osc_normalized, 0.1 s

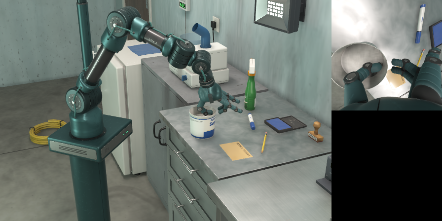R 644 31 98, 16 27 -95, 90 36 26, 21, tips 0 -21 128, 35 98 133, 12 18 130, -12 18 130, -35 98 133. Camera 1173 -1590 900, -38 82 -42, 91 41 -3

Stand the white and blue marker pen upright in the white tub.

[-0.001, 0.003, -0.021, 0.000, 0.000, 0.000, 0.66, 0.000, 0.000, 0.000, 0.000, 0.000, 0.000, 0.000, 0.000, 0.000, 0.000, 0.000, 0.000, 0.000, 0.000, 0.000]
